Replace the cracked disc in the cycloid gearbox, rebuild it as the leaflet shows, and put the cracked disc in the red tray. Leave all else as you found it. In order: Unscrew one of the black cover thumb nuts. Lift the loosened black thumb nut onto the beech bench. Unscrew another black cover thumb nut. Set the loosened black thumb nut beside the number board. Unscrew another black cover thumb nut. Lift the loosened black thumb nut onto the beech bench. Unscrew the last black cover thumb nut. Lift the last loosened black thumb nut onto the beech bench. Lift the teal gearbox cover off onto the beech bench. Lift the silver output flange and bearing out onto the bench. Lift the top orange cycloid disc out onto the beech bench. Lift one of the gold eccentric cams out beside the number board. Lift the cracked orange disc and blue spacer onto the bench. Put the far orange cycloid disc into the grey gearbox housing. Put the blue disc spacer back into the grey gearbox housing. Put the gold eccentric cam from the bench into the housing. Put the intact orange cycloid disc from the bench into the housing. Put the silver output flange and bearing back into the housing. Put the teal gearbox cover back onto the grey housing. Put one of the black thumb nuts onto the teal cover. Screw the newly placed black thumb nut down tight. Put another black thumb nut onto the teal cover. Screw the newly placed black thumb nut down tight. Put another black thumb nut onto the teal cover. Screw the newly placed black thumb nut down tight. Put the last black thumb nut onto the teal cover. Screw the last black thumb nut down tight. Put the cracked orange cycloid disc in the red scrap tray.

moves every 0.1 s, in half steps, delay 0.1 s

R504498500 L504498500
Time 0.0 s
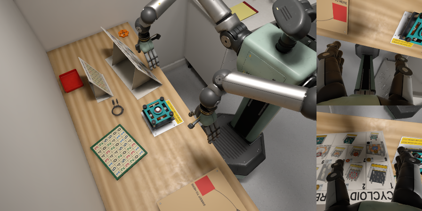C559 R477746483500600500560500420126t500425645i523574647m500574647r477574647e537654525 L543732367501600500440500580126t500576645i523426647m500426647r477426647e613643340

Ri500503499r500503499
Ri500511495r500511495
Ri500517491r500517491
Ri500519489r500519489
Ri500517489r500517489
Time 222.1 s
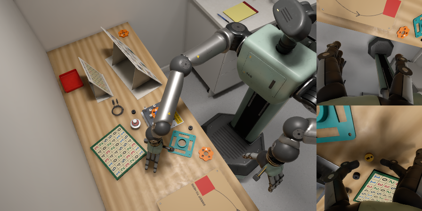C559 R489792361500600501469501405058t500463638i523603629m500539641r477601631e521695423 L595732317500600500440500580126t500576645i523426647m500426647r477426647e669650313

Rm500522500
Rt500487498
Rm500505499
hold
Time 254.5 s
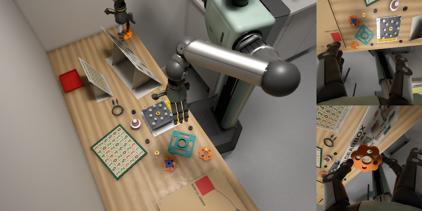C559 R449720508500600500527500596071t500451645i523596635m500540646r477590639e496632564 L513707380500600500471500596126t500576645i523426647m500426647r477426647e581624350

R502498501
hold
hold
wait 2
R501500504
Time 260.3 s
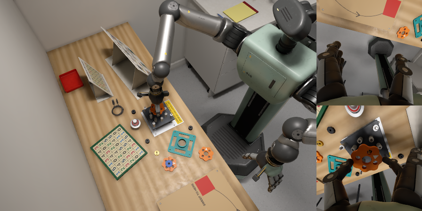C559 R491768415500600503493497600071t500451645i523596635m500540646r477590639e511667480 L595732317500600500440500580126t500576645i523426647m500426647r477426647e669650312

R504522502500500500500
R502506502
hold
hold
hold
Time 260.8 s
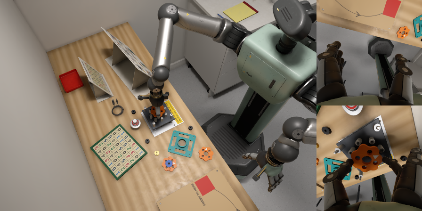C559 R491772415500600503493497600071t500451645i523596635m500540646r477590639e509670479 L595732317500600500440500580126t500576645i523426647m500426647r477426647e669650312

hold
R502498500
R504498500
hold
R502498500
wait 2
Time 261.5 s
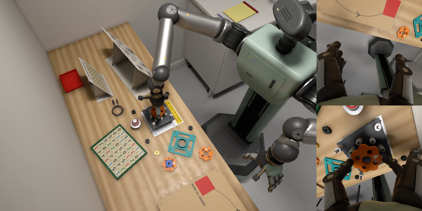C559 R492772414499600503493497600071t500451645i523596635m500540646r477590639e509670479 L595732317500600500440500580126t500576645i523426647m500426647r477426647e669650312

R501504506
R501510510500498502500
R499514508e493518505
R500514504e492522503
R500508502
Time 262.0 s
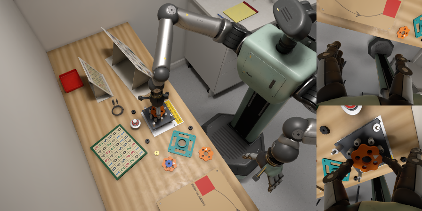C559 R491774416499600503492497600071t500451645i523596635m500540646r477590639e509672480 L595732317500600500440500580126t500576645i523426647m500426647r477426647e669650312

R502502500
hold
hold
R500498500498500500500
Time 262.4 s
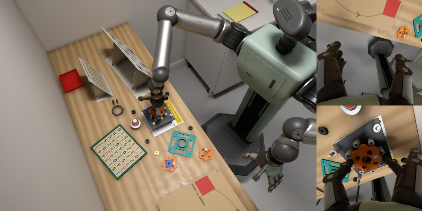C559 R491775416499600503492497600071t500451645i523596635m500540646r477590639e508674480 L595732317500600500440500580126t500576645i523426647m500426647r477426647e669650312

R500498498
hold
R504498500
hold
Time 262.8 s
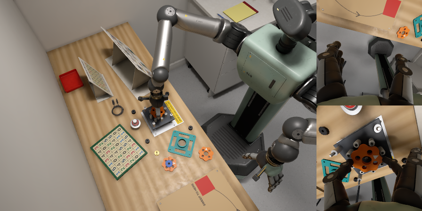C559 R491775415499600502492497600071t500451645i523596635m500540646r477590639e508674480 L595732317500600500440500580126t500576645i523426647m500426647r477426647e669650312

R506498503
R504498504
R502498504
R500498504
